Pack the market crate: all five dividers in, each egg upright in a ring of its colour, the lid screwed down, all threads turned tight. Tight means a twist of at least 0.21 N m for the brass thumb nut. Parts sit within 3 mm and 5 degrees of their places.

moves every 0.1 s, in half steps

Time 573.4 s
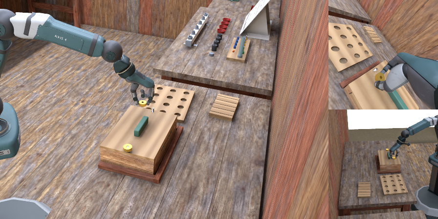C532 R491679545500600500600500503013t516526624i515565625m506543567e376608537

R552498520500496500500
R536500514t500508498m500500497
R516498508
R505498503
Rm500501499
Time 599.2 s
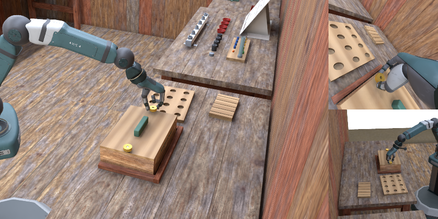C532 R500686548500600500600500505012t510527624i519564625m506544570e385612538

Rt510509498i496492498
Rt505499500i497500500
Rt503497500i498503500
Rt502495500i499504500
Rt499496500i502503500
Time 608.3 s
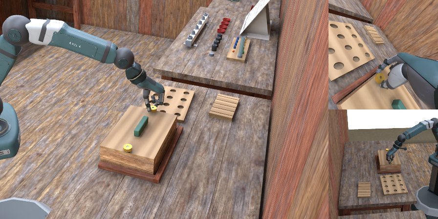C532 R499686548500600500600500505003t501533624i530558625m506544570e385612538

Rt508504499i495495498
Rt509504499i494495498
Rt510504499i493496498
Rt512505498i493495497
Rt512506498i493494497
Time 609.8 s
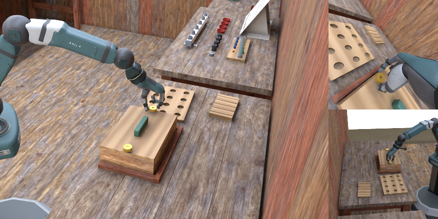C532 R499686548500600500600500505015t502525625i528566626m506544570e385612538

Rt499510500i502491499
Rt506510499i496490498
Rt508510500i494490498
Rt508505500i495494498
Ri495495498
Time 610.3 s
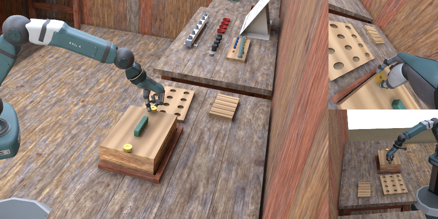C532 R499686548500600500600500505003t501533624i530558625m506544570e385612538

Rt509504499i494495498
Rt510504498i493495497
Rt511504498i492495497
Rt512505498i492494497
Rt512507498i493493497
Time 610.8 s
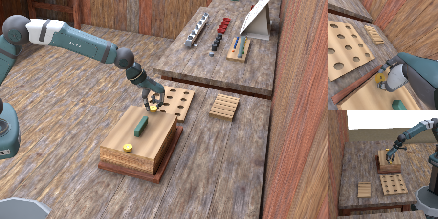C532 R500686548500600500600500505011t507528624i522564625m506544570e385612538

Rt511508498i495492498
Rt509509498i497491498
Rt505498500i498501500
Rt502495500i498504500
Rt500495500
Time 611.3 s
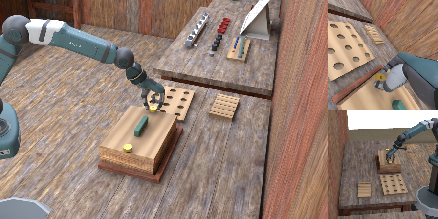C532 R499686548500600500600500505016t517525624i515567626m506544570e385612538

Rt494497500i505502500
Rt487501500i513498500
Rt483506500i517494500
Rt486509500i513491499
Rt494509500i505491499
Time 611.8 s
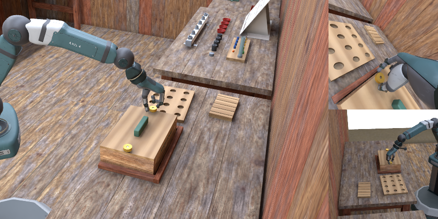C532 R499686548500600500600500505012t500527624i531564626m506544570e385612538

R500502500t503510499i497491498
Rt508510499i494490498
R500500500t508506500i494493498
Rt508505500i495494498
Rt508504500i494494498
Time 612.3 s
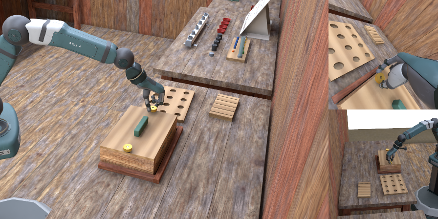C532 R499686548500600500600500505004t501532624i529559625m506544570e385612538

Rt510504499i494495498
Rt512504498i493495497
Rt512505498i492494497
Rt512507498i492493497
Rt511508498i493492497
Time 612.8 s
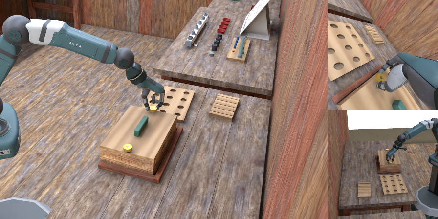C532 R500687548500600500600500505013t510527624i520565626m506544570e385612538

Rt509509498
Rt504500500i497500500
Rt502497500i499503500
Rt501496500i500504500
Rt497497499i503502499
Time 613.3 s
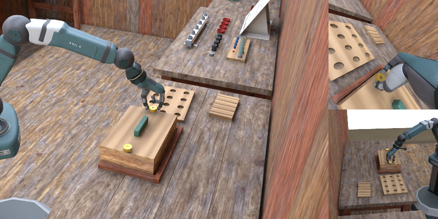C532 R499687548500600500600500505018t517524625i515568625m507544570e385612538

Rt489499500i509500500
Rt483504500i515495500
Rt483508500i515492500
Rt491509499i508492499
Rt500510499i500491499
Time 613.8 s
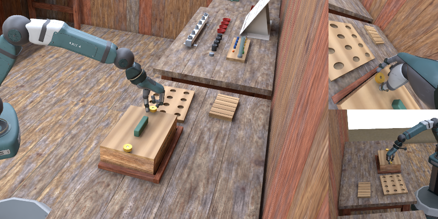C532 R499687548500600500600500505010t498528624i532562625m506544570e385612538

Rt507510499i495490498
Rt508509499i494491498
Rt508505500i495494498
Rt509504500i495495498
Rt510504500i495495498
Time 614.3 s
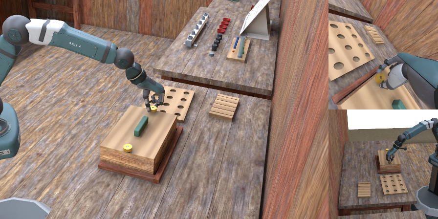C532 R499686548500600500600500505005t501532624i528559625m506544570e385612538

Rt511505499i494496498
Rt512505498i493495497
Rt512506498i492494497
Rt512507498i493493498
Rt510508498i495492498
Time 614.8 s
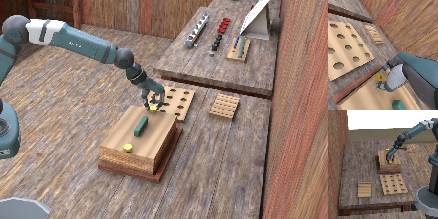C532 R500687548500600500600500505012t511527624i519564625m506544570e385612538

Rt508509498
Rt503497500i498502500
Rt502494500i499505500
Rt500495500i500504500
Rt493497500i507502500
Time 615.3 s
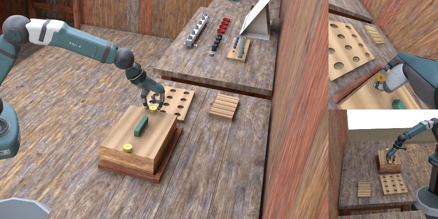C532 R499687548500600500600500505019t517523624i515569626m507544570e385612538

Rt485503500i513497500
Rt482507500i516493500
Rt488509499i511492499
Rt497509500i504491499
Rt505510499i497490498
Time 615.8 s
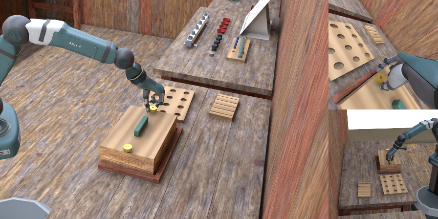C532 R499687548500600500600500505007t498530624i532561625m506544570e385612538

Rt508510500i494490498
Rt508506500i495494499
Rt508504500i495495498
Rt508504499i494495498
Rt510504498i493496497
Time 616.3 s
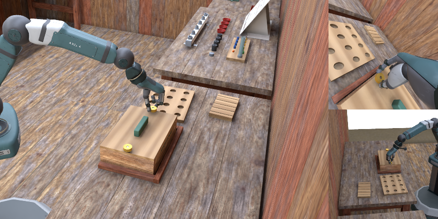C532 R499686548500600500600500505005t502531624i528559625m506544570e385612538

Rt511504498i493496497
Rt512505498i493495497
Rt512507498i493494497
Rt511508498i494492498
hold
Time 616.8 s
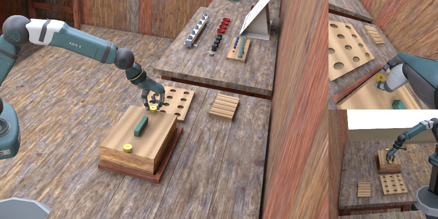C532 R500687548500600500600500505013t513527624i517565625m506544570e385612538

Rt504499500i497501500
Rt503495500i499503500
Rt501495500i499504500
Rt496496500i504502500
Rt488500500i511499500
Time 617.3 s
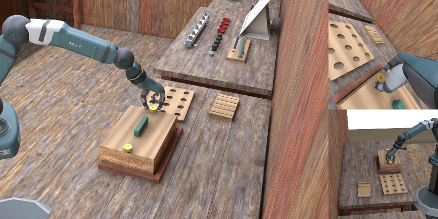C532 R499687548500600500600500505019t516522624i516569626m506544570e385612538

R500502500t483505500i516495500
Rt484508500i514492500
Rt493509500i507492499
Rt502510499i499491498
Rt507511499i494490497
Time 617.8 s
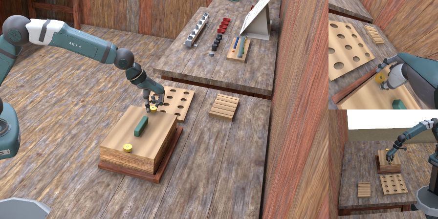C532 R499687548500600500600500505005t499531624i532559625m506544570e385612538

Rt508507499i494492498
Rt508505500i495494499
Ri495494498
Rt509504499i494495497
Rt511504498i493495497
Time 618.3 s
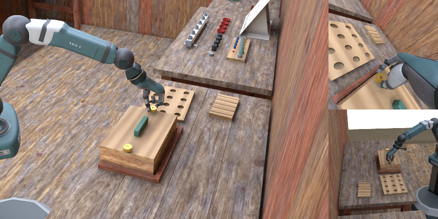C532 R499687548500600500600500505006t502531624i528560625m506544570e385612538

Rt512505498i492495497
Rt512506498i492494498
Rt512508498i493492498
Rt510509498
Rt505500500i497500500
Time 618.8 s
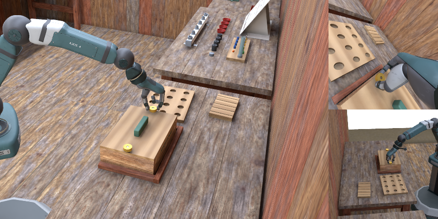C532 R499687548500600500600500505013t515526624i516566626m506544570e385612538

Rt502497500i498502500
Rt501495500i499504500
Rt498496499i501502499
Rt491499499i508500499
Rt484504500i514496500
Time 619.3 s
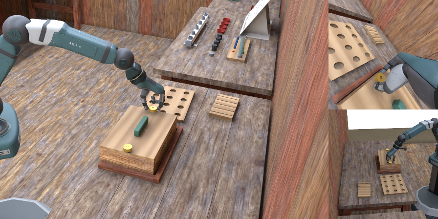C532 R499687548500600500600500505019t514522624i517569625m506544570e385612538

Rt483507500i516493500
Rt489508500i510492500
Rt498509500i502491499
Rt506510500i496490498
Rt508510499i494490497
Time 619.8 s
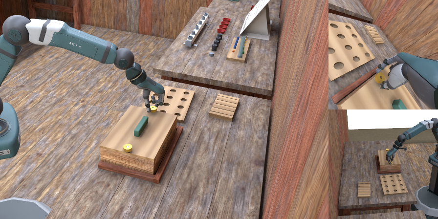C532 R499687548500600500600500505004t499532624i531558625m506544570e385612538

Rt508506500i495494498
Rt509505499i495495498
Rt509504499i494495498
Rt510505499i493496498
Rt511506498i492495497
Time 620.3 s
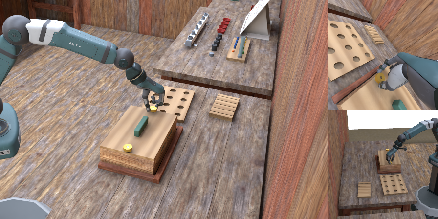C532 R499687548500600500600500505008t503529624i526561625m506544570e385612538

Rt512507498i492494497
Rt512508498i493493497
Rt510509498i495492498
Rt508509498
Rt504498500i498501500
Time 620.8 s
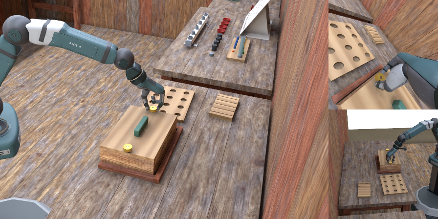C532 R499687548500600500600500505013t515527624i515565626m506544570e385612538

Rt502495500i499504500
Rt500495500
Rt494497500i505502500
Rt487501500i513498500
Rt483506500i516494500
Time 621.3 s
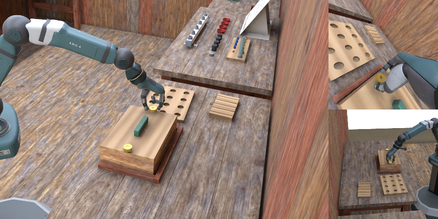C532 R499687548500600500600500505019t511522625i520568626m506544570e385612538

Rt487509499i513492499
Rt495509499i505492499
Rt503510499i498491498
Rt507510500i494490498
Rt508506500
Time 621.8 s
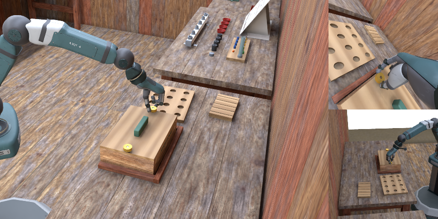C532 R499687548500600500600500505003t500533624i530557625m506544570e385612538

Ri495495499
Rt509504499i495496498
Rt510504499i494496498
Rt511504498i493496497
Rt511505498i492495497
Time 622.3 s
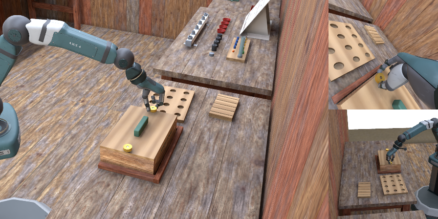C532 R499687548500600500600500505008t505529624i525561625m506544570e385612538

Rt511506498i492494497
Rt511508498i494493498
hold
Rt505499500i498501500
Rt503496500i499503500
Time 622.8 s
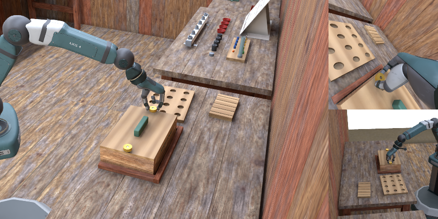C532 R499687548500600500600500505013t515527624i516566625m506544570e385612538

Rt502495500i499504500
Rt497496500i502503500
Rt489499500i509500500
Rt483504500i515495500
Rt483508500i515492500
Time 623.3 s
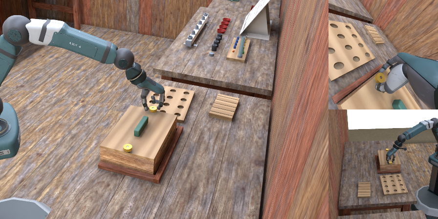C532 R499687548500600500600500505018t507523624i524568626m506544570e385612538

Rt491509500i508492500
Rt500510500i500491499
Rt507511499i495490497
Rt508509499i494491497
Rt508505500i495494498
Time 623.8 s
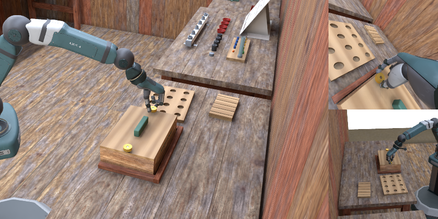C532 R499687548500600500600500505003t500533624i530558625m506544570e385612538

Rt508504499i495495498
Rt509504499i494495498
Rt511504499i493495498
Rt512505498i493495497
Rt513506498i493494497
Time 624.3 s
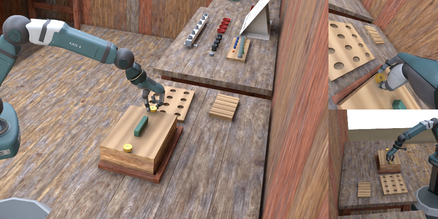C532 R499687548500600500600500505010t505529624i524563626m506544570e385612538

Rt512507498i493493497
Rt511508498
hold
Rt504498500i498502500
Rt502495500i499504500
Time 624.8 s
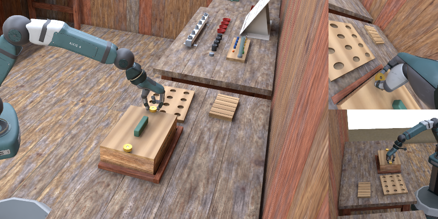C532 R500687548500600500600500505014t516526624i515566625m506544570e385612538

Rt499495500i500504500
Rt492497500i506501500
Rt485502500i513497500
Rt483507500i516493500
Rt488509500i512492500
